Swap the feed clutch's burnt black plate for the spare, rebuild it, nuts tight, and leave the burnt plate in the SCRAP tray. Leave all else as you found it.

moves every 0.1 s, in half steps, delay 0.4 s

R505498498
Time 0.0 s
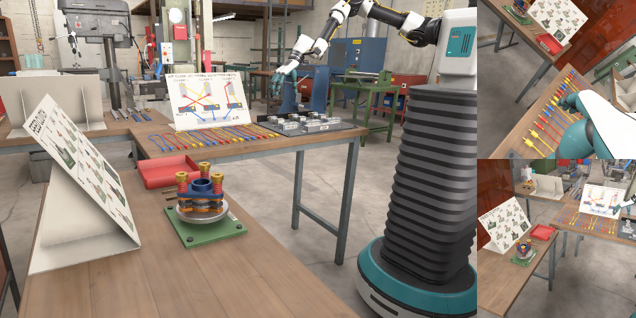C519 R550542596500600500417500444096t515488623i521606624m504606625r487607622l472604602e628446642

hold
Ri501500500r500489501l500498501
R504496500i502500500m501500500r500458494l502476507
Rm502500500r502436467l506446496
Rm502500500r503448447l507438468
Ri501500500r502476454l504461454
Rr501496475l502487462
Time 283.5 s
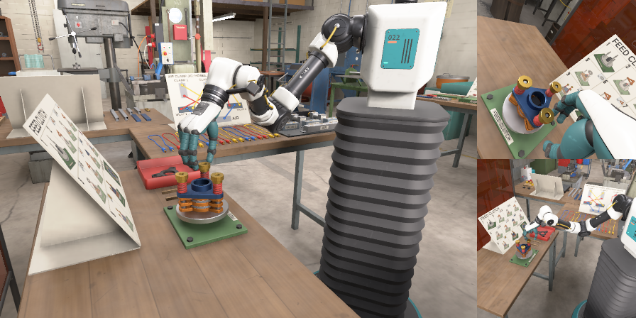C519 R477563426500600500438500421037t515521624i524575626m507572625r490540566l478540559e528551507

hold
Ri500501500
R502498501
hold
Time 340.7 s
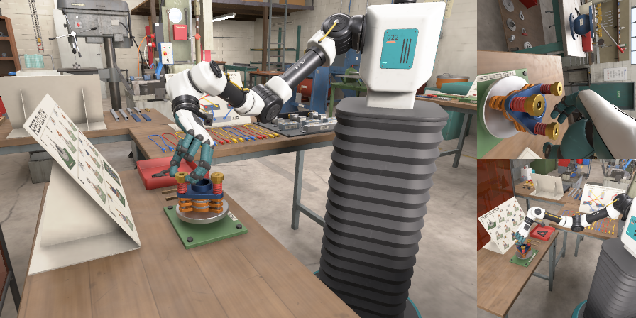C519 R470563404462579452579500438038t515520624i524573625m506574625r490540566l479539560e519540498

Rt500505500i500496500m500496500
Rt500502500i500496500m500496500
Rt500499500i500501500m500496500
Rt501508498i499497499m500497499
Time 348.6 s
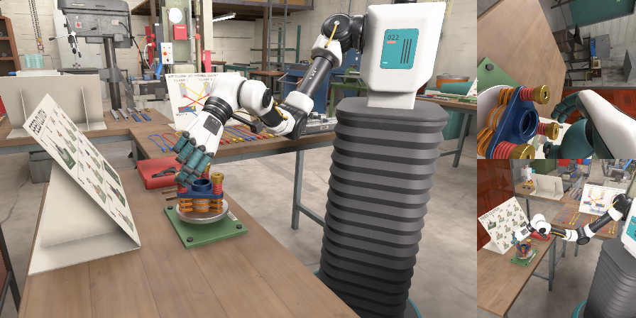C519 R470563403439579490516500401039t515520624i523574625m506574625r490540566l479539559e538552490

R500496504501462498500
R500496504500462500500
R500496504498462499500
R500496504498462499500
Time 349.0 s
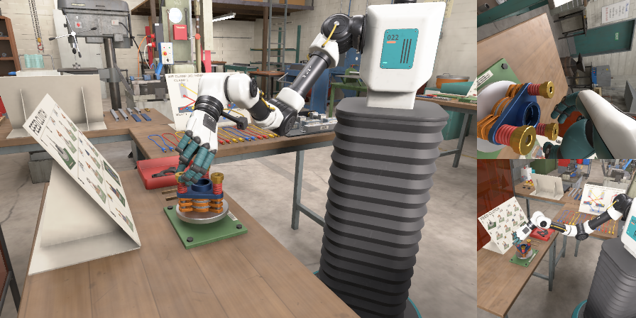C519 R470563404443578474542500409039t515520624i523574625m506574625r490540566l479539559e530549496

R500496506501462498500
R500496504500472500500
R501494503500486500500
hold
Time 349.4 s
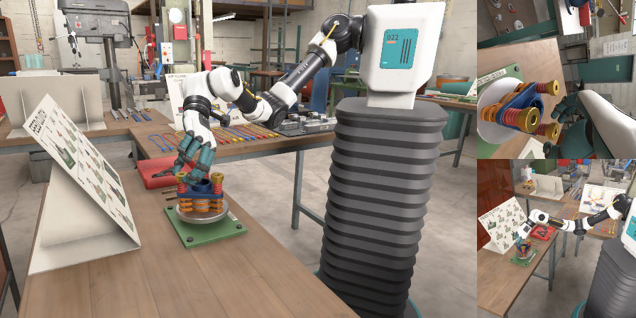C519 R470563404452578460564500424039t515520624i523574625m506574625r490540566l479539559e523544499

hold
hold
hold
hold
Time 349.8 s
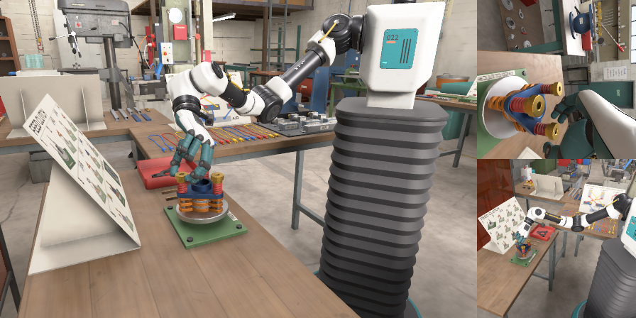C519 R470563404461579452578500438039t515520624i523574625m506574625r490540566l479539559e520540498

R502498501
hold
R502498501
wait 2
R502496501t500504500i500496500m501496500
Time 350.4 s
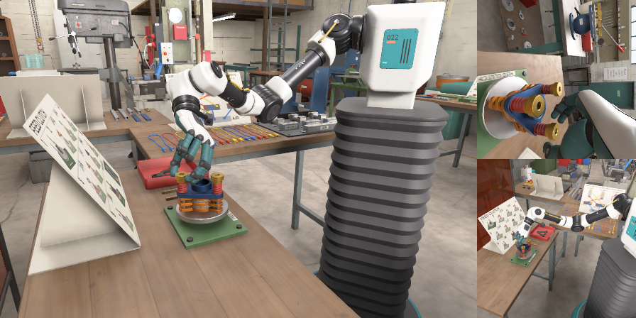C519 R470563404462579452578500438039t515520624i523574625m506574625r490540566l479539559e520540498

R500496500
hold
Rt500503500i500496500m500496500
Rt500503500m500496500
Rt500503500i500496500m500496500
Rt500503500i500496500m500496500
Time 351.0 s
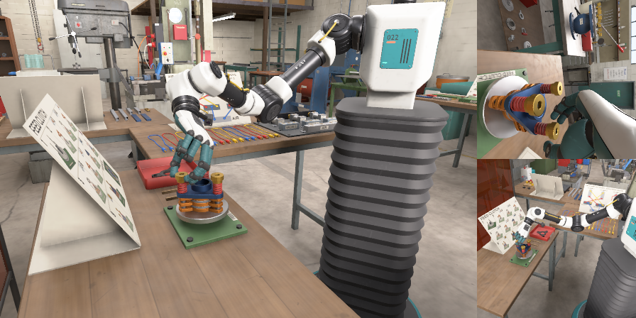C519 R469563404462579452578500438034t515522624i523571625m507571625r490540566l479539559e520540497

Rt500504500i500496500m500496500
Ri500498500m500496500
R502496501t500506499i500497499m499498499
Rt502521493i499490497m499491496r500500498l500501498
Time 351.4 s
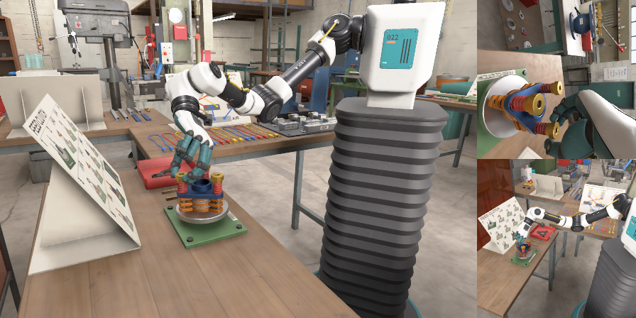C519 R469563404462579452578500438026t515526624i523567625m507567625r490540566l479539559e520540497

Rt504534485i498483494m499484492r500500497l501500497
Rt505537483i497481493m499482492
R504494500t504536483i497481493m499481491r500500497l501500497
Rr500500497
Rl500500498
R504494500500506500500r500500497l500500498
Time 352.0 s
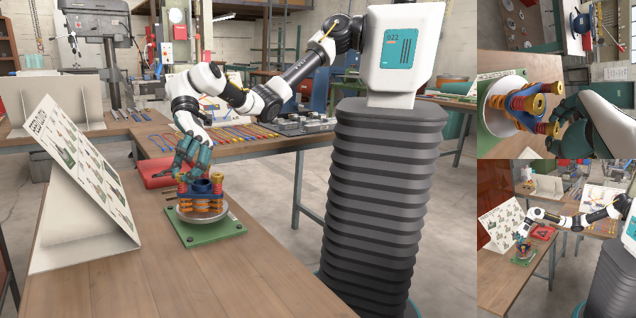C519 R469564404461579452578500438019t515530624i524564625m506564625r490540564l479539558e520539497

R505494498500520500500
R507494498498530499500r500501497l500501498
R505494498497534501500
R505494498499528502500
R503492499499516502500t507537482r500501498l500501499
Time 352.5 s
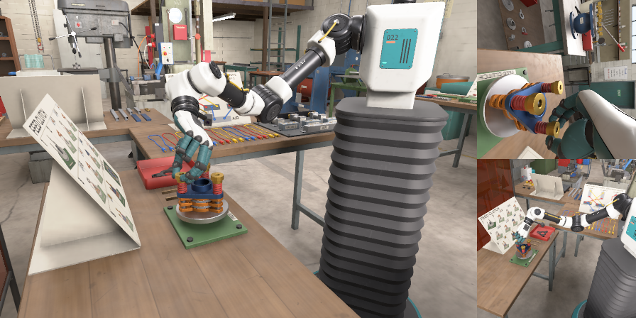C519 R469564404461579453577500437018t515530624i524563625m505564624r490540560l479539554e520540497

R503492499
hold
Rt509537482r499502499l500501499
R502492501500506500500
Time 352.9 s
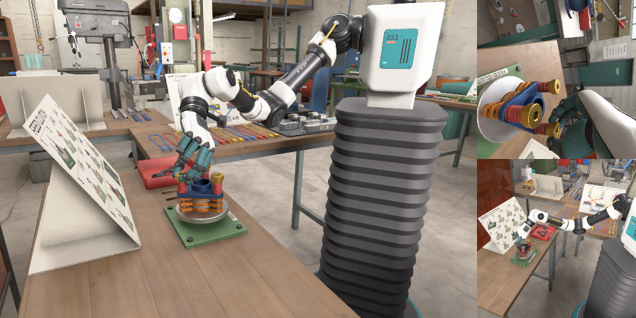C519 R470564404452579461563500422018t512530624i524561624m505563624r490541558l479540552e524545499

R504492500500518500500
R504492500499526502500
R505492498499528502500
R504492500499522502500t511538482m500483493
hold
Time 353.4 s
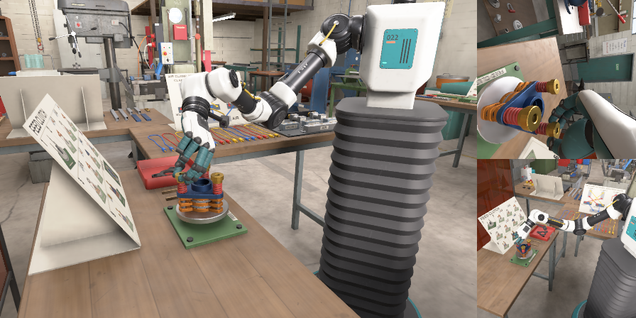C519 R469564404451579463561500420017t512530624i524561624m505563624r490543556l478542551e524545498

R506490502499506502500
hold
hold
Rt513538481i496483493
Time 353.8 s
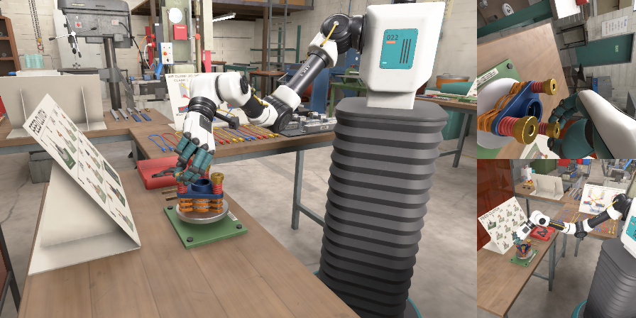C519 R469564403446579471547500412017t511530624i524561624m506562624r490543556l478542551e528548497

R506492502499508502500
R506492500502518501500
R506492500502526501500
R504492500500528500500
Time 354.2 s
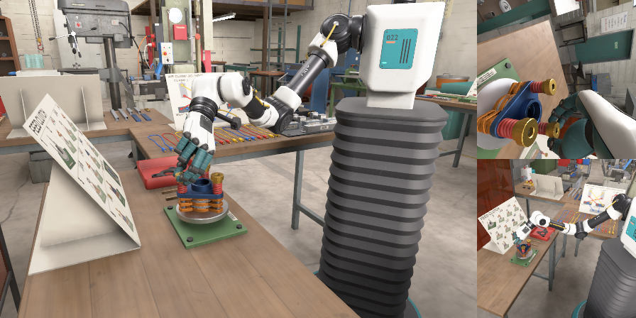C519 R469564403445579472545499411017t511530624i524561624m507562624r490543556l478542551e529549497

R506492500499524502500t515539481
hold
R509490504
hold
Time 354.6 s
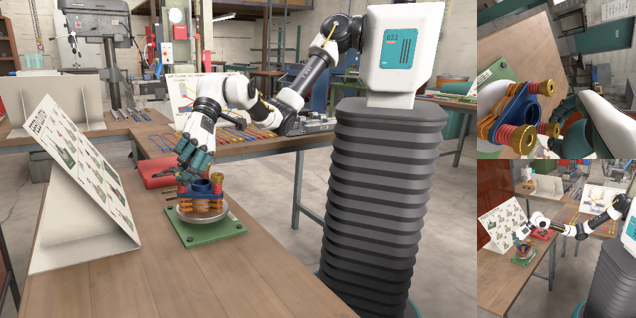C519 R469564403443579479535500406017t511530624i523561624m507562624r490543556l478542551e531550495

hold
R510492502500518500500
R513492501500532500500t516538481m498486493
R513490501500526500500
hold
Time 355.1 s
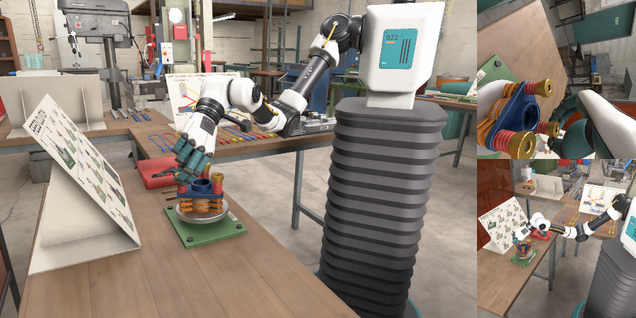C519 R469564403441579483528500404016t511530624i523561624m507560624r490543556l478542551e534551493

hold
hold
Rt509520493i498490497m501493497
Rt499500500i500499500m500499500
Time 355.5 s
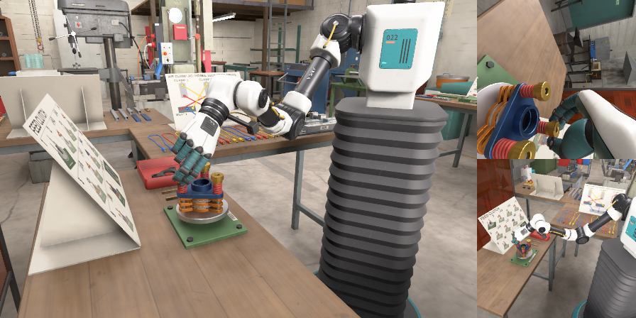C519 R469564403439579491514500401016t512531624i523562625m505560624r490543556l478542551e538552490

Rt500498500i500502500m500502500
Rt500496500i500504500m499504500
Rt502490499i500511500m500510499r500499502l500499501
Rt503491500i500512500m501512500r501497503l501497503
Ri500507500m502508500r500499505l501498505
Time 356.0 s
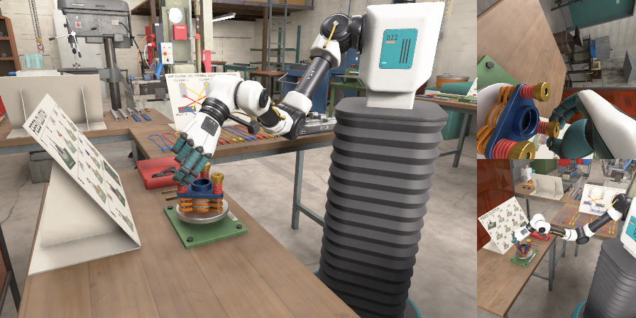C519 R469564403439579491514500401019t512529624i524563625m505562625r490543556l478542551e538552490

Rt502499500i500501500r500499503
Rt501502500i500498500r500501505
Rr500499505l500501503
Rr500499505
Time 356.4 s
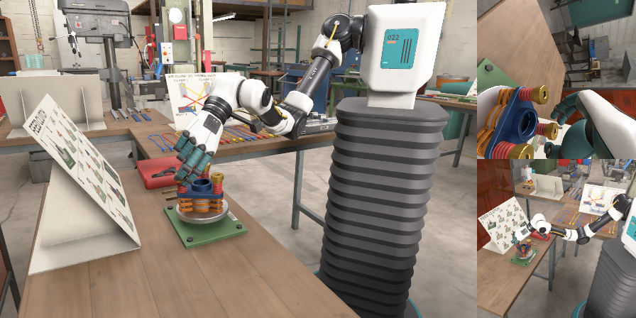C519 R470563403439579491514500401040t514519624i524575625m505573625r490541558l478540553e538552489

Rl500500502
R504480501l500500501
R502454501
R506440502500494500500l500500501
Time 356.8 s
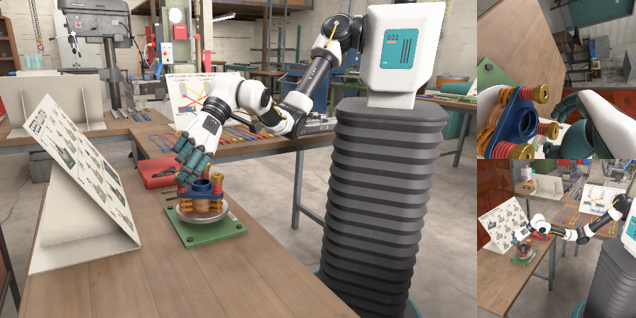C519 R470563403439579491514500401039t515520624i524574625m506574625r490541564l478540557e538552489

R512452502500480500500
R518470505500468500500
R519484505500462500500l501499501
R519494505500460500500
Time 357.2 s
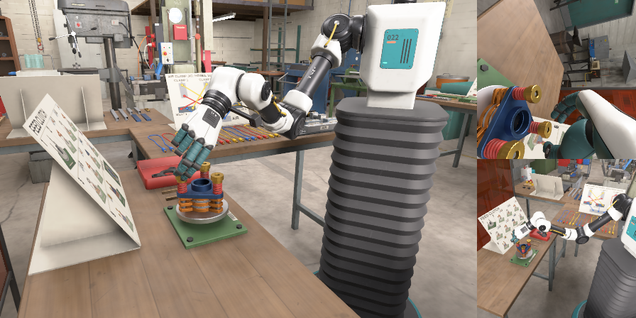C519 R470558403439579491514499401039t515520624i524574625m506574625r490540566l478540558e537551489

R520498503500460500500
R520498503500462500500
R520496503500462500500
R518496503500460500500
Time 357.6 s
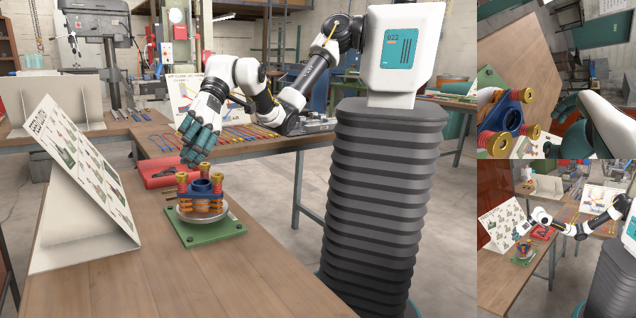C519 R473553403442579478535500406039t515520624i524574625m506574625r490540566l479539560e532549492

R518498505500460500500
R518498505501460498500
R518500503501460498500
R518498503500462500500
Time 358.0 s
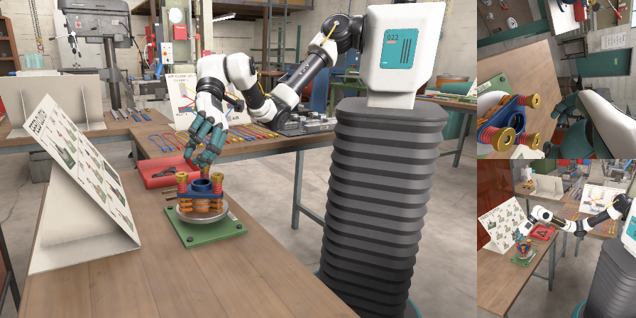C519 R477553403450578463560500420039t515520624i524574625m506574625r490540566l479539560e526546498

R518498503500462500500
R518498503500460500500
R516496502501460498500
R516498502501462498500
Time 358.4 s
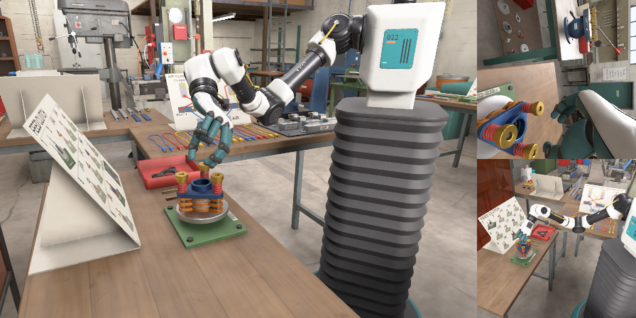C519 R481554403463579451580500440039t515520624i524574625m506574625r490540566l479539560e521542499

R519498501500462500500
R519502501500462500500
R517506500500462500500
R515518501500470500500
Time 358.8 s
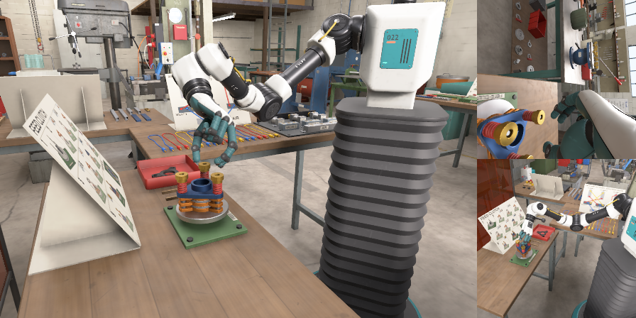C519 R484554403478579443593500464039t515520624i524574625m506574625r490540566l479539560e519538496

R510532502500484500500
R506536502
R501530503
R501518503
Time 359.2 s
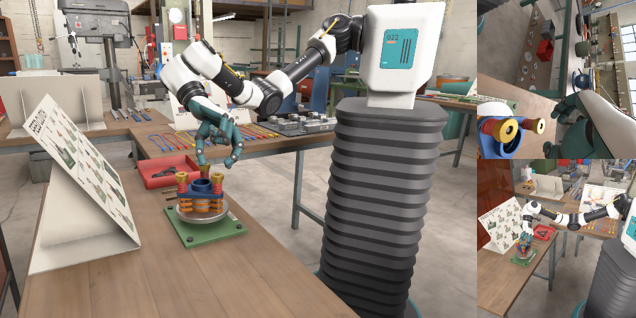C519 R488555403494578438600500490039t515520624i524574625m506574625r490540566l479539560e518534489

R504506501
hold
hold
hold
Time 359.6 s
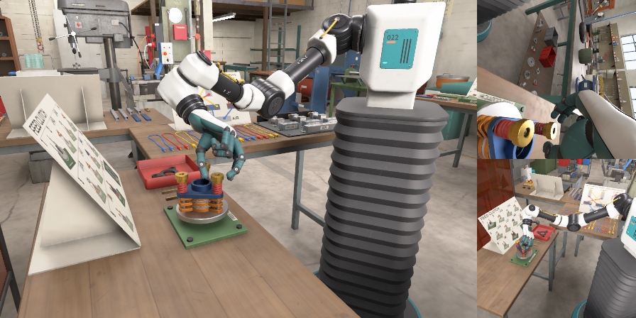C519 R488563403497579438600500494039t515520624i524574625m506574625r490540566l479539560e520534487

R502496501t500504500i500496500m500496500
R502494501
Ri500496500
Rt500503500i500496500m500496500
Ri500496500m500496500
Rt500503500i500496500
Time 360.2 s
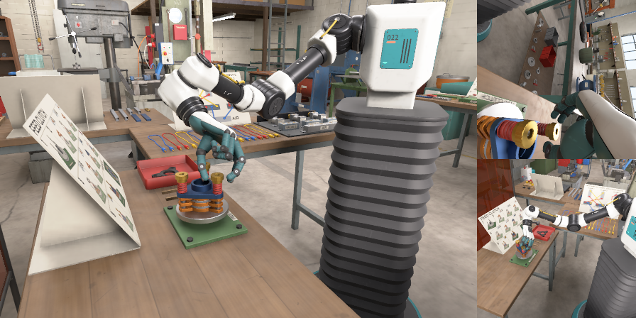C519 R488563403496579438600500494037t515521624i524573625m506573625r490540566l479539560e520534487

Rt500503500i500496500m500496500
Rt500503500i500496500m500496500
Rt500498500i500501500
Rt500505499i500497499m500498499
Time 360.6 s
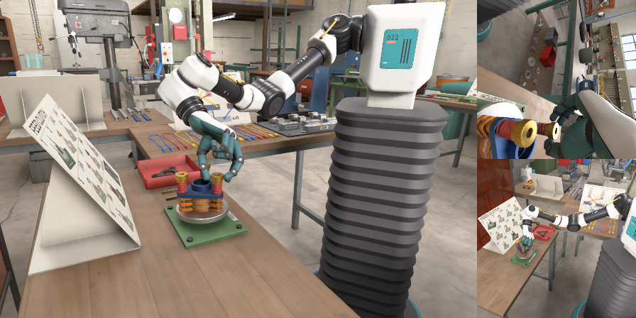C519 R488563403496579438600500494028t515525624i524567625m506568625r490540566l479539560e520534487

R502496501t501519495i499491497m500493497r500500498l500500498
Rt503531489i498485495m500487494r500500497
Rt504533487i497483494m499485493l501500497
Ri497482494m499483493r500500497l501501497
Rr500500497
Rr500500497l501500498
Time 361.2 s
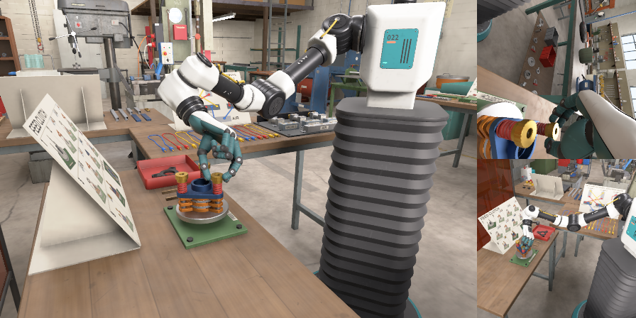C519 R488563403496579438600500494022t515527624i524564625m506565625r490540566l479539559e520534487

R506492502t504532487r500500497l500500498
hold
Rr500501497l500500498
hold
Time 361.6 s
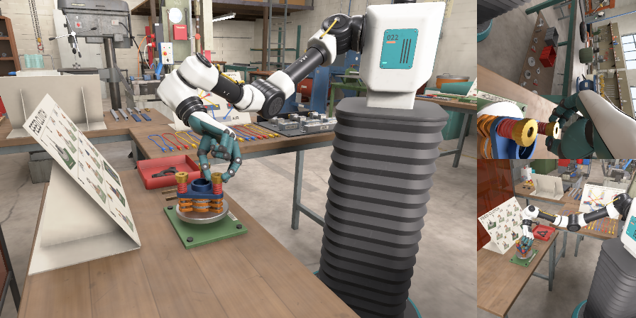C519 R488563403496579438600500494019t515529624i524563625m505564625r490540562l479540556e520534487

Rl500501498
hold
R506492502500508500500t505533486m500485493r499501499
R506492500500524500500
R508492501500536500500r500501499l500501499
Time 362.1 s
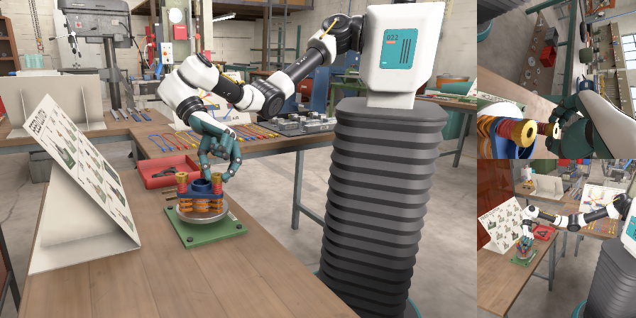C519 R488563403496579438600500494019t515529624i524563625m505563625r490540558l479540553e520534487

R508492501500540500500
R508492501498540499500
R507492498498540499500i497485494r500501499
R507492498498538499500
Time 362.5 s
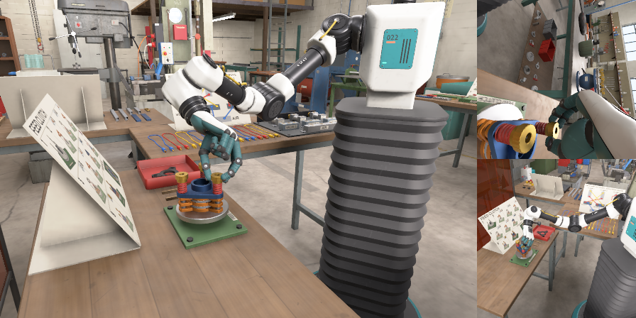C519 R488563403490579440599500484019t514529624i524563625m506563625r490541557l478541552e520537490

R507492498499540502500
R507492498499540502500t508534485r499501500
R507492498499540502500
R505492498500540500500
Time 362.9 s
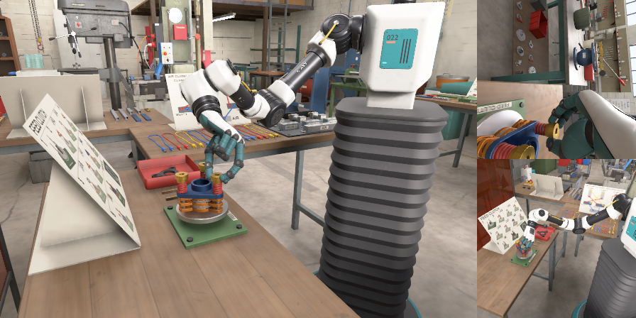C519 R489563403474579445590500457019t513528624i524561625m506563625r490542556l478542551e523543498

R505492498500540500500t510534485i497486495
R505492498499542502500
R505492498499542502500
R505492498499542502500
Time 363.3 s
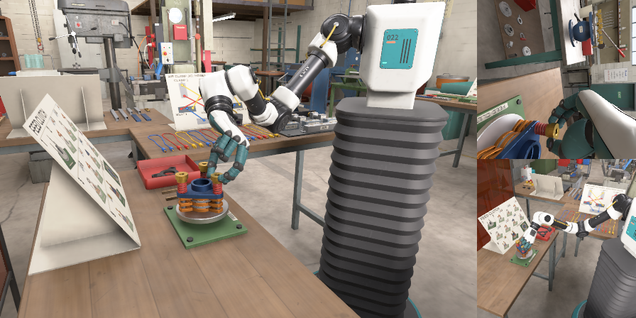C519 R489563403460579454576500435019t512528624i524561624m506563625r490543556l478542551e528549502

R505492498499540502500
R503492497499540502500
R503492497499542502500
R500492496499542502500
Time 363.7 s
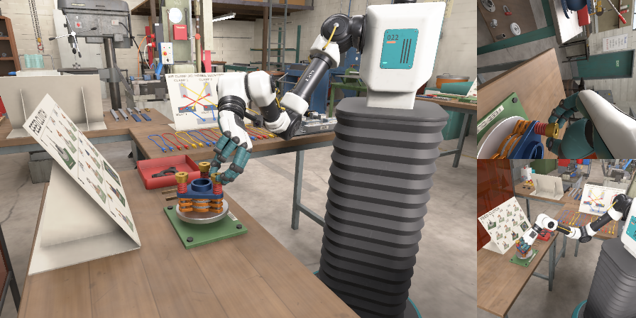C519 R489563403449579467554500416019t513529624i524561625m506563625r490543556l478542551e536555499

R498492495499542502500t509533485m499482492
R498492495499542502500
R496492494501542503500
R493492497501534503500t502529487m499481491
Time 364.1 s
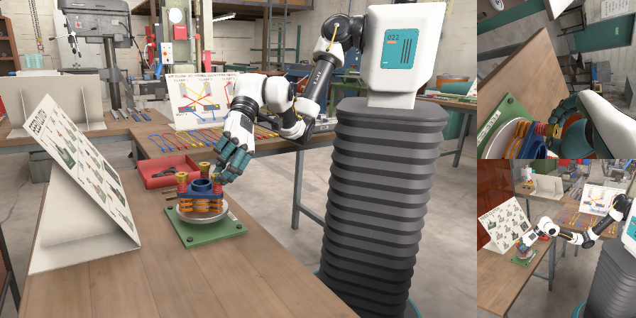C519 R490563403442579482529500404018t514529624i524560624m506565625r490543556l478542551e546558493

Rt497523490m499480491
Rt493515494i498489496m499483493
hold
Rt493514494i498488496
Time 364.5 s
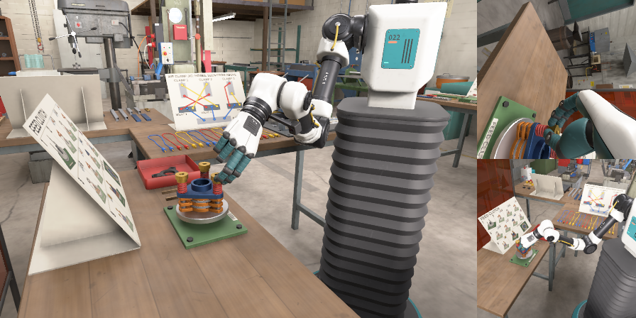C519 R491563402439579498503500400001t526543619i523555623m506563625r490543556l478542551e556559485

Rt493510496i498490496m498486494l500500501
Rt492495502i500501499m499497497r500498504l501499503
Rt489477506i501513501m499509500r501497508l501498507
Rt488471506i501517501m500513500r500498506l501498505
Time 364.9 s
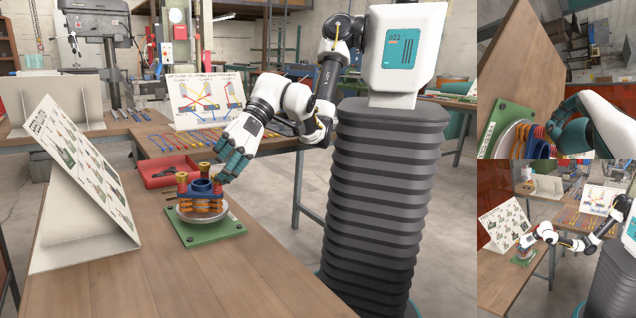C519 R491563401439579501498499400000t527549618i523556624m507561625r490543556l478542551e558558483

Rt487465507m500513501
Rt485463506m500507501r500500502l500500502
Rt483473501m500502500r500500502
R502504501t495496500m500499500
Rt500507500m500499500r500500502l500500501
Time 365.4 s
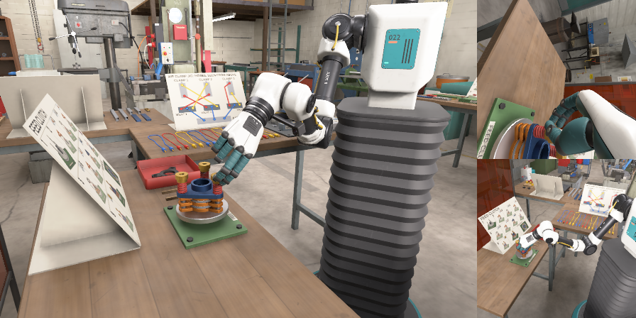C519 R491562401439579500498499400007t529545618i523567625m506568624r490540563l479540557e558558483

Rt504511500
hold
Rl501500501
hold
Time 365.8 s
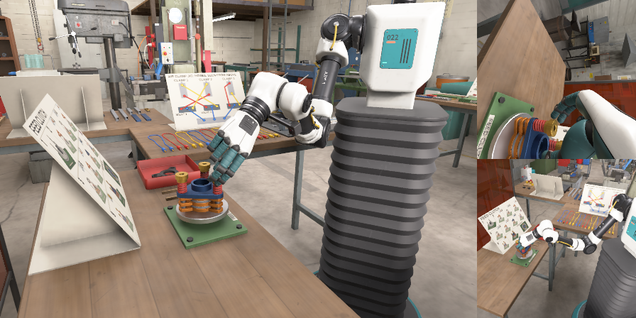C519 R488562403438579501497500400051t511508624i523574625m506575625r490540565l478540558e557558483

hold
hold
hold
hold
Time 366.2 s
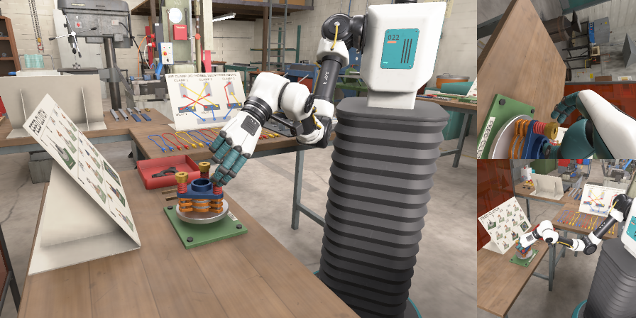C519 R489562402438579501498500400040t514519624i523574625m506574625r490540566l478539559e558558483

hold
R503498499
hold
hold
R502496501
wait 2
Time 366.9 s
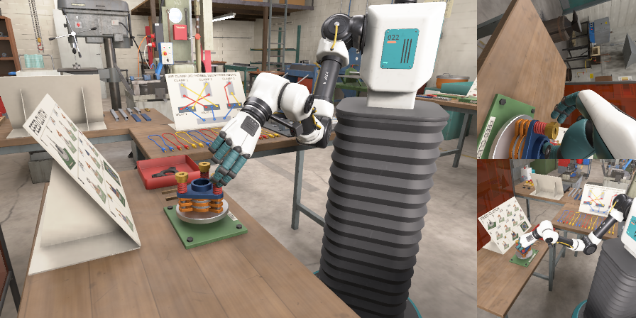C519 R489563402438579502498500400040t515519624i523574625m506574625r490540566l479539560e558558483

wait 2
R502490501
R502484501
R504480501
R504480501
R504480501
R502482501
R502482501
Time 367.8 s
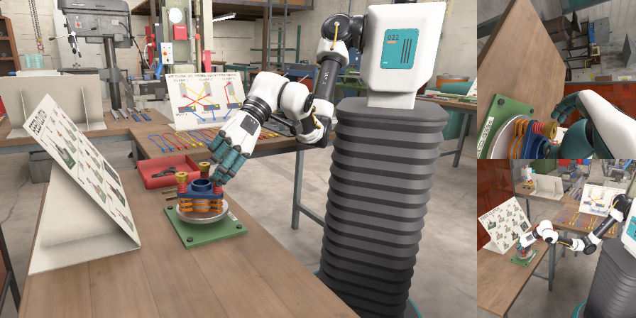C519 R489562402438579501498500400040t515519624i523574625m506574625r490540566l479539560e557558482

R502482501
R504486501
hold
hold
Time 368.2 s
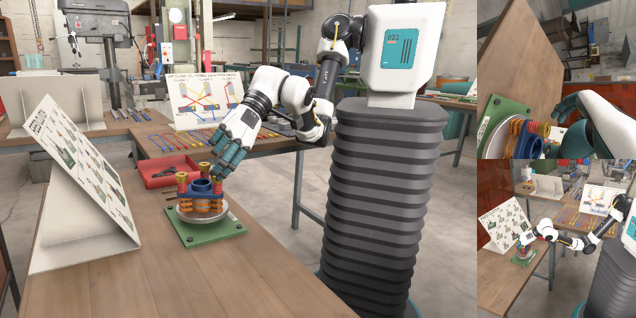C519 R489559402438579501498500400040t515519624i523574625m506574625r490540566l479539560e557557481

hold
R501498503500486500500
R500498504500472500500
R500498506500464500500
